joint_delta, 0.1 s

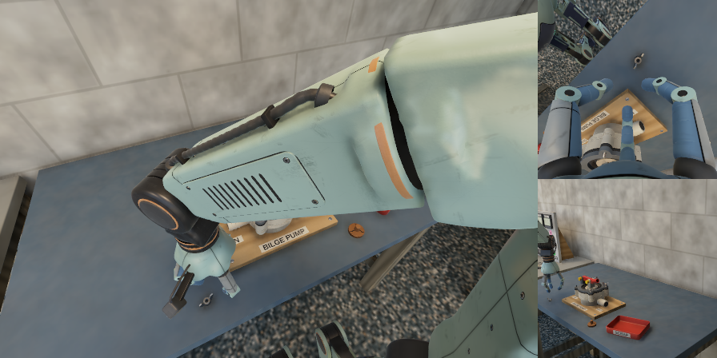R joints -38 -6 124 -9 54 22, 258 196 86, 0 0 -100, 94 35 0, 47, tips 0 -32 147, 27 16 147, -28 16 146. Torso joints 156. Base. Camera 54 177 546, 62 -28 -73, -41 -91 0

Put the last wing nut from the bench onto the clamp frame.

R461540512494451552501t500500500i500500500m500500500
